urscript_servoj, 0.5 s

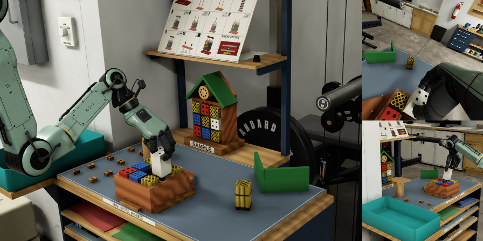R joints -2 5 113 -33 -103 89, 545 -94 896, 28 8 -96, -6 -99 -10, 38, tips 20 26 148, 31 84 150, 8 83 150, -13 51 67. Torso joints 687. Base. Camera -482 -1098 1473, 71 63 -32, 65 -76 -6
servoj([-0.0284, 0.0801, 1.9721, -0.5839, -1.8035, 1.5512])
rq_move(170)
set_thumb([0.020, 0.026, 0.148])
set_index([0.031, 0.084, 0.150])
set_middle([0.008, 0.083, 0.150])
set_ring([-0.013, 0.051, 0.067])
set_torso([0.687])
set_base([0.000, 0.000, 0.0000])

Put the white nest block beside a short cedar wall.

servoj([-0.0120, 0.0585, 1.9603, -0.5729, -1.7707, 1.5469])
rq_move(203)
set_thumb([0.021, 0.049, 0.143])
set_index([0.030, 0.072, 0.147])
set_middle([0.007, 0.071, 0.146])
set_ring([-0.013, 0.051, 0.068])
set_base([0.000, 0.000, -0.0002])
